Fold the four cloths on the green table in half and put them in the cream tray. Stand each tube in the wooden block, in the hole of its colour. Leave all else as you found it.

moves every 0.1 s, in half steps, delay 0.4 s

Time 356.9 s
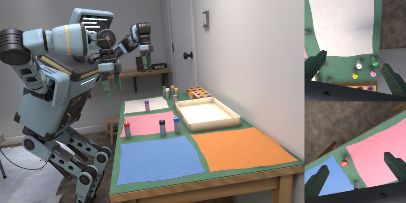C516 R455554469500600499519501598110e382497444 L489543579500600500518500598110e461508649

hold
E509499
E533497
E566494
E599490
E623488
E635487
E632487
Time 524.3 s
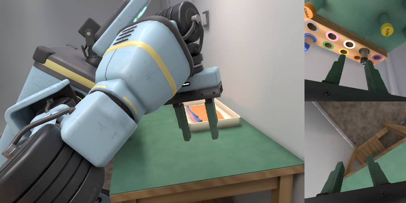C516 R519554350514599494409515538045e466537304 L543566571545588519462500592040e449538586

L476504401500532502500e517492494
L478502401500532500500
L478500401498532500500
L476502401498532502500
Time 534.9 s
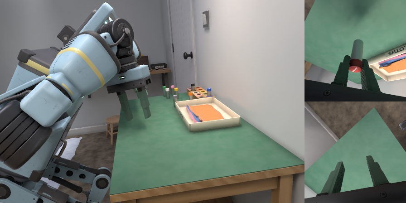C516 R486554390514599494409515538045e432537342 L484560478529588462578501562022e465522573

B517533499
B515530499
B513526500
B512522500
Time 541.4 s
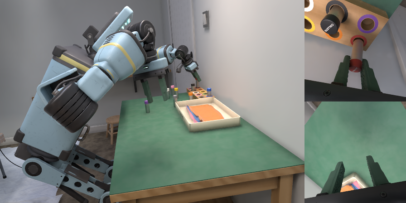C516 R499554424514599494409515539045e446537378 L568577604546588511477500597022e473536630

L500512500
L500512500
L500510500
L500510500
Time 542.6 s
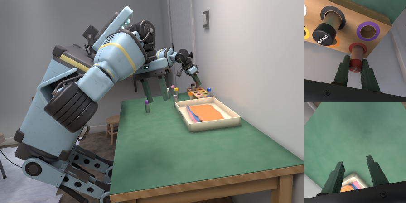C516 R499554424514599494409515539045e446537378 L568582603546588511477500597022e473538630

L500500500
hold
hold
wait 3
L500500500500500500518
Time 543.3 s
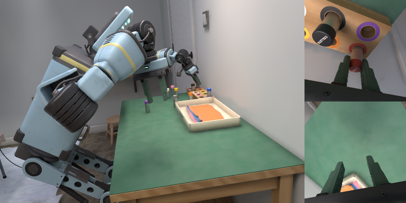C516 R499554424514599494409515539045e446537378 L568582603546588511477500597022e473538630

hold
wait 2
L500498500
L498492500
L494486499
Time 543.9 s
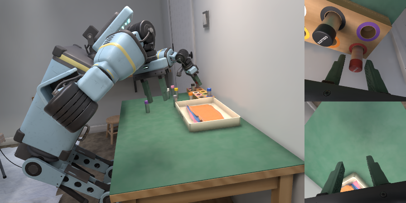C516 R499554424514599494409515539045e446537378 L568582603546588511477500597040e473538630

L492478499
L490472497
L490470495
L490472497
L492478499
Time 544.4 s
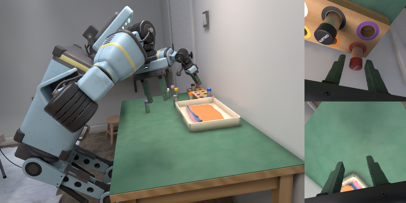C516 R499554424514599494409515539045e446537378 L568581603546588511477500597040e472538631

L494484499
hold
hold
hold
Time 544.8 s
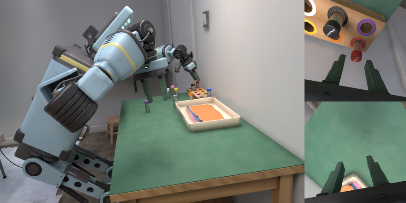C516 R499554424514599494409515539045e446537378 L566576603546588511477500597040e471535631

L485496490500502500500
L466490481500504500500
L447484471500506498500
L435484464500506500500
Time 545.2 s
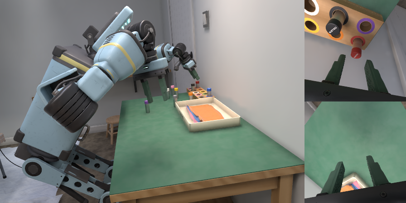C516 R499554424514599494409515539045e446537378 L565573603546588511477500597040e471534632

L428490459500506500500
L424494458500508500500
L426498459500508502500
L424502458500506502500e480490516
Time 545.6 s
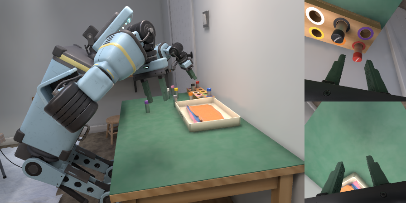C516 R499554424514599494409515539045e446537378 L558571599547588510480500598040e468533635

L426510457500506502500
L428514459500506502500
L441516466500506502500
L458512476
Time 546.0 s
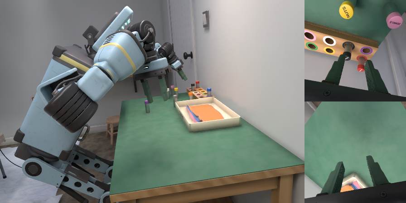C516 R499554424514599494409515539045e446537378 L542569590548587507485500599040e462532641

L479508490
hold
hold
hold
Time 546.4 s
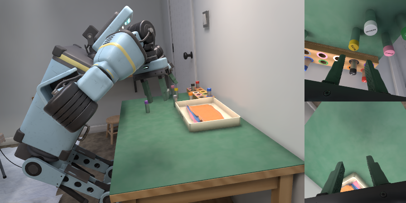C516 R499554424514599494409515539045e446537378 L528572582548588506489499599040e459532643

L502506498
L506512499498500500500
L510520501
L512526501
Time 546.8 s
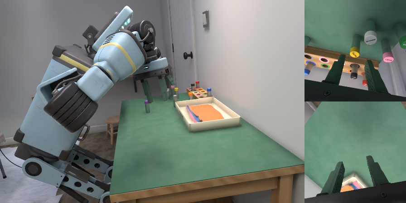C516 R499554424514599494409515539045e446537378 L525573581547588505490499599040e459532644

L514528501
L514528501
L514528501
L512528501
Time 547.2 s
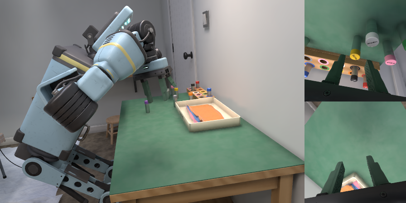C516 R499554424514599494409515539045e446537378 L526575581547588505490500599040e459533644

L510524501
L508516501
hold
hold
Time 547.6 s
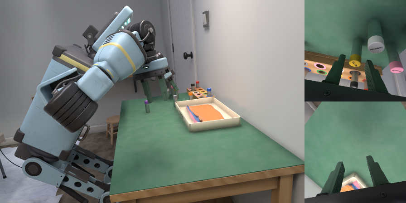C516 R499554424514599494409515539045e446537378 L529581581547588505490500599040e461536643

L500500498
hold
L500500500500500500496
hold
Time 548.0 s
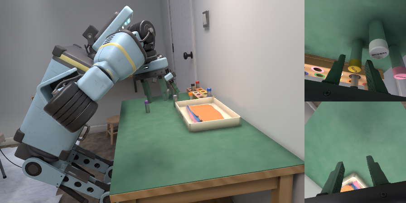C516 R499554424514599494409515539045e446537378 L531585581547588505490500599040e461538643

L500500500500500500496
L500500500500500500496
hold
L500500500500500500496
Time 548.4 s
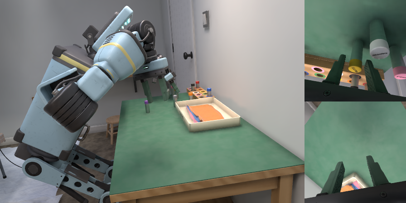C516 R499554424514599494409515539045e446537378 L531585581547588505490500599036e461538643

hold
L500500500500500500496
hold
L500500500500500500496
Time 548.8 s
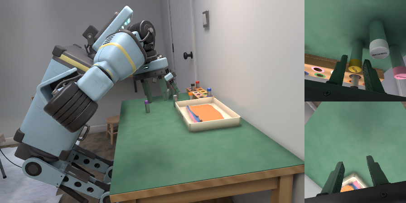C516 R499554424514599494409515539045e446537378 L531585581547588505490500599028e461538643

hold
L500500500500500500496
hold
L500500500500500500496
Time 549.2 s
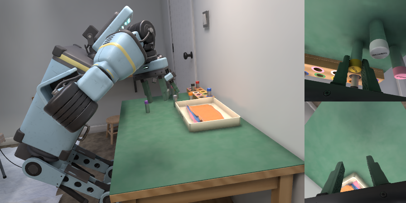C516 R499554424514599494409515539045e446537378 L531585581547588505490500599022e461538643

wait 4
L500486500
L500470500e496478502
L500450500
L500438500
L506432499
L516434498
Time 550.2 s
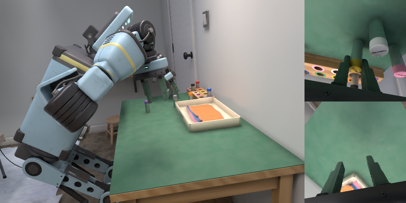C516 R499554424514599494409515539045e446537378 L531583581548588505490500599022e461538643

L537440496
L557454492500500498500
L578470488
L590486487
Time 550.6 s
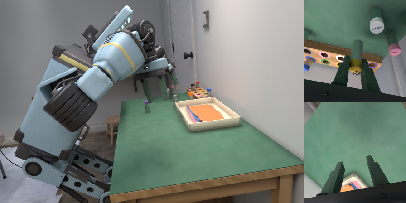C516 R499554424514599494409515539045e446537378 L532570581547588505490500599022e461532642

L596496487
L596502487
L584508488
L569516489
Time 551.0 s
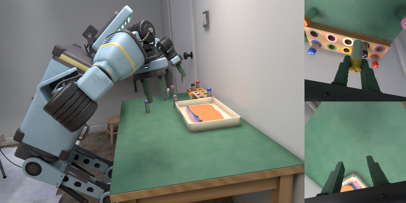C516 R499554424514599494409515539045e446537378 L545561579548588504490501599022e467528635

L555528493
L539536496
L520542498
L508540499
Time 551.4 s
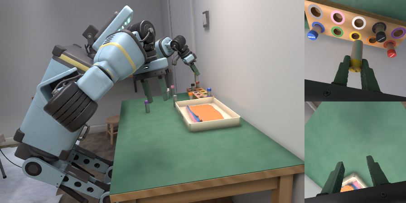C516 R499554424514599494409515539045e446537378 L562561576547588504490501599022e476528622

L502532500
L500524500
L500512500
hold
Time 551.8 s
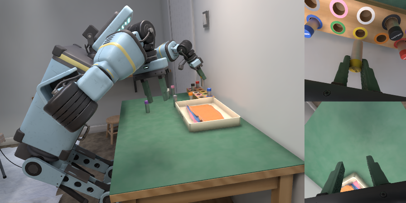C516 R499554424514599494409515539045e446537378 L570570575548588504490500599022e480532615

hold
L498502500
L498506502502500502500
L498510504
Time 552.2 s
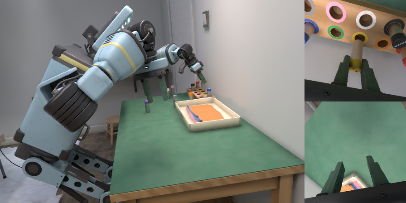C516 R499554424514599494409515539045e446537378 L571574575548587504490501599022e481535616

L498512502
L500510502
L500506502
L500502500
hold
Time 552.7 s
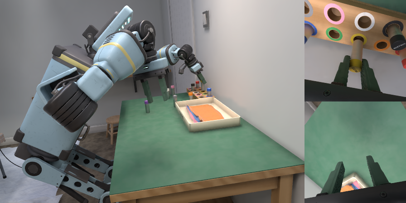C516 R499554424514599494409515539045e446537378 L570575575547588505490500599022e481535616

L500500500
hold
hold
hold
L502502500
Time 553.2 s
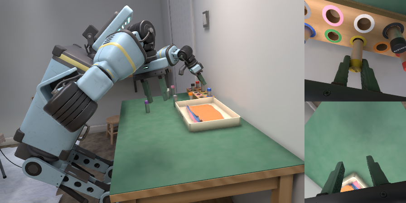C516 R499554424514599494409515539045e446537378 L570576575547588505490500599022e481536616

L502504500
L500506500e500494500
L500508500
L500508500
L500510500
L500512500
L500512500
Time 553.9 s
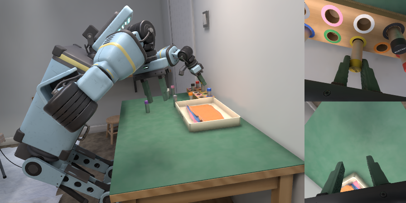C516 R499554424514599494409515539045e446537378 L570577575547588505490500599022e481536616

L500512500
L500510500
L500508500
L500506500
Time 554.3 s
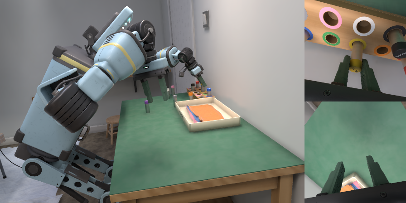C516 R499554424514599494409515539045e446537378 L570579575547588505490500599022e481536616

L500504500
L500504500
hold
L500504500
